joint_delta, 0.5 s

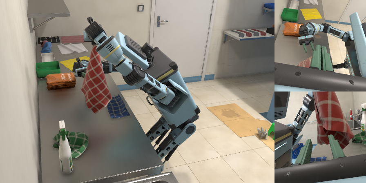R joints 103 42 -58 90 163 -66 -70, 507 -86 1127, -30 95 10, 95 30 -4, 40. L joints 158 16 -66 38 -37 101 -40, 493 64 1406, -15 -84 -52, -99 17 0, 2. Torso joints 350. Base. Camera 737 1601 1887, -28 -84 -46, -95 30 3

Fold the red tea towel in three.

R484493523501480497514500 L499499500499500500501502 T503 B500500500
